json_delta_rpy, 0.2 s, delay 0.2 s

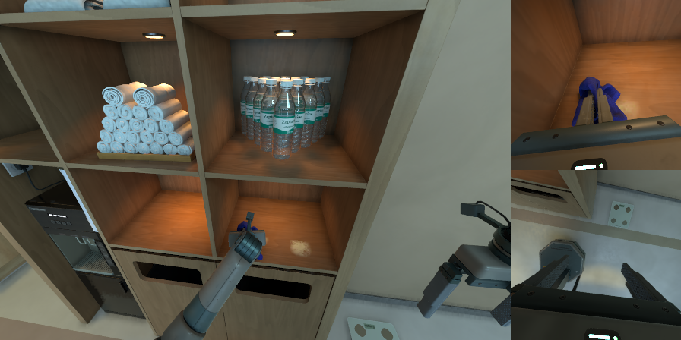R 382 -384 1074, 0 0 -100, 0 -100 0, 128. L 735 106 876, 79 14 -60, 17 -99 0, 8. Base. Head 6 29. Camera 143 8 1508, 87 9 -48, 10 -99 0

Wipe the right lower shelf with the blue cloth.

{"right": {"position": {"x": 0.3, "y": -0.3, "z": -0.2}}, "left": {"position": {"x": -1.2, "y": -44.2, "z": -0.3}, "rotation": {"roll": 0.0, "pitch": 0.2, "yaw": -5.0}, "grip": 0.03}}
